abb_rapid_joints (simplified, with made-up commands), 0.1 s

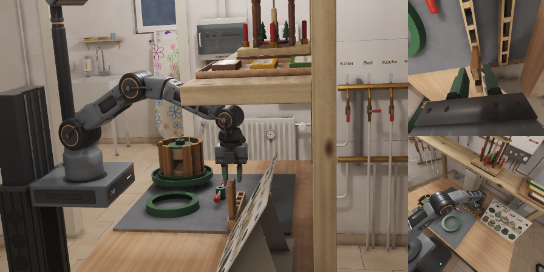R joints 16 51 61 0 68 -107, 628 -166 157, 0 0 -100, 100 1 0, 32. Torso joints 585. Base. Camera 874 -1728 657, -20 95 -22, 98 19 -6
MoveAbsJ [16.3,51.1,60.9,0.0,68.1,-106.7], v10, fine, tool0;
g_MoveTo 31.9;
Set_torso [585.5];
Set_base [0.0,0.0,0.0];

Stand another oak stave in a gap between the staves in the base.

MoveAbsJ [16.3,51.8,61.4,0.3,66.9,-106.8], v100, fine, tool0;
